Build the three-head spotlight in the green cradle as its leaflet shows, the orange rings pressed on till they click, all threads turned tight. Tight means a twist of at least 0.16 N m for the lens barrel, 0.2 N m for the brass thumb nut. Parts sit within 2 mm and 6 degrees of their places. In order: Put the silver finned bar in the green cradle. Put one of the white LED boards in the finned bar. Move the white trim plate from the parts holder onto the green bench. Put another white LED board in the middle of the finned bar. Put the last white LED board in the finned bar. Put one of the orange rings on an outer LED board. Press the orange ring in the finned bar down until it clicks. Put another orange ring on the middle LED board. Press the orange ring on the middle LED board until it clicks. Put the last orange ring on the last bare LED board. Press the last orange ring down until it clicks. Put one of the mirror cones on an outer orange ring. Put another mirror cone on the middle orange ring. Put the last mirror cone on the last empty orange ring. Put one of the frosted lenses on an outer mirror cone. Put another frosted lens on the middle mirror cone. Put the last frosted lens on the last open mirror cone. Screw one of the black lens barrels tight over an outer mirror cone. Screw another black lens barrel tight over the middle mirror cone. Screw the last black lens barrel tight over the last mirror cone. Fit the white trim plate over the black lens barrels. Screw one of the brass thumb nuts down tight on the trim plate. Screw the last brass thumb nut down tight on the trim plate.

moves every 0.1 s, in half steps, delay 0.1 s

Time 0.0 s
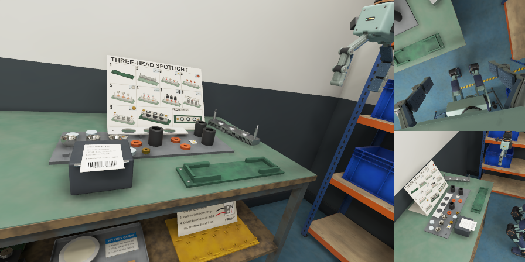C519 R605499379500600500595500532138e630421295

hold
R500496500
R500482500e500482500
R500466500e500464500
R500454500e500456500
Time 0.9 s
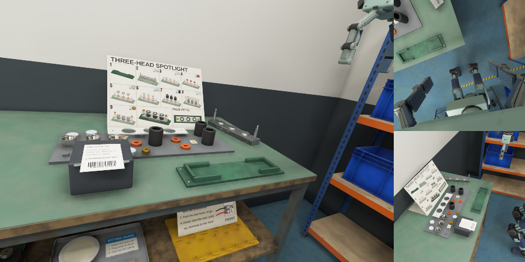C519 R605485379500600500595500532138e630410294

R500460500e500460500
R500468500e500460500
R500480500e499466501
hold
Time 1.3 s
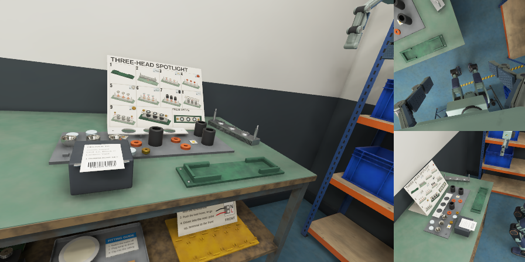C519 R605478379500600500595500532138e630401294

hold
hold
hold
hold
B501501501
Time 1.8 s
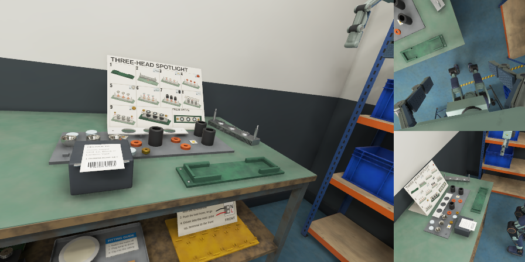C519 R605477379500600500595500532138e630399295

B506506503
B513512505
B520519508
B526525511
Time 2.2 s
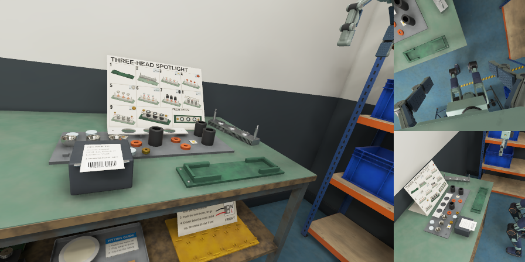C519 R600477381499600500594500533138e626399296

B530529513
B533532515
B534533515
B535534515
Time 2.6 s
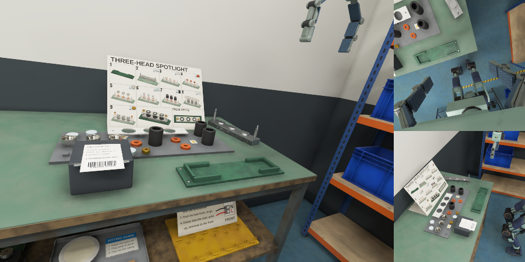C519 R581477387500600500593500536138e610399304

B533532515
B530530514
B526525512
B520519509
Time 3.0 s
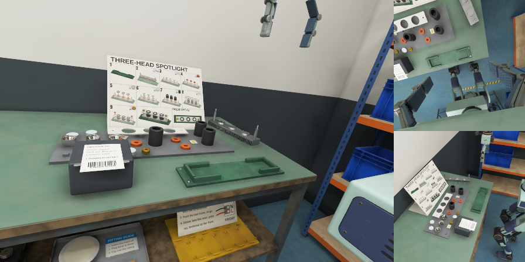C519 R555477394500600500591500541138e590399312

B514513506
B507507503
hold
hold
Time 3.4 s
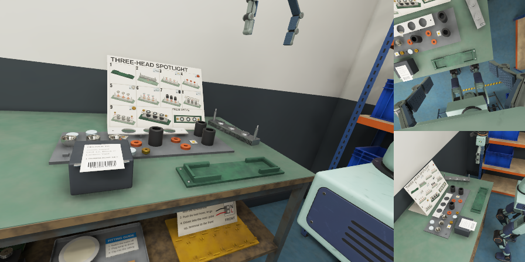C519 R547477396500600500591500542138e581399315

hold
hold
R500502503500500500496
R502516517500498500500
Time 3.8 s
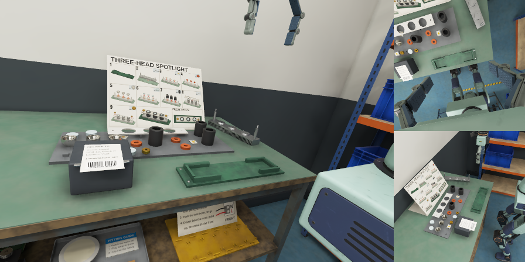C519 R547477396500600500591500542138e581399315

R504536537500496500490
R507558561500494500500
R511574577500494500490
R510584585500492500500
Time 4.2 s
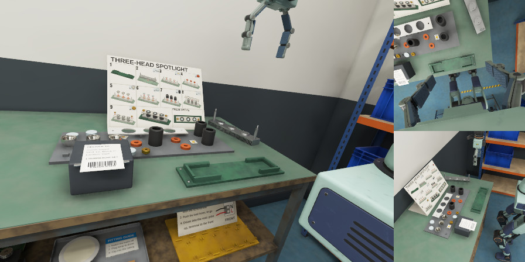C519 R548487406500600500589500545126e579400323

R510586588501492501490
R510586591503492500500
R510586591503490500490
R510588591503490500500
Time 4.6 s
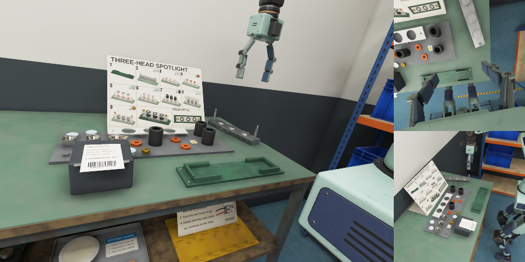C519 R550505425500600499586501551110e574408343

R510588591503492500489
R510586591503492500500
R510586591503492500490
R510588591503492500500
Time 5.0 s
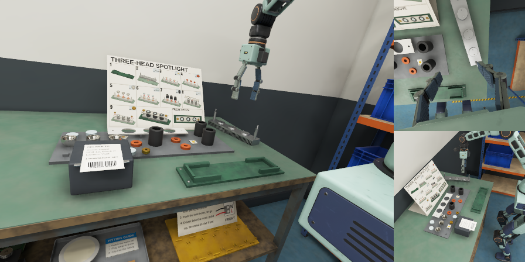C519 R552522442500600499583501556095e571422363

R509588590503490500491
R510584588503490500500
R508578580503492500500
R505566553
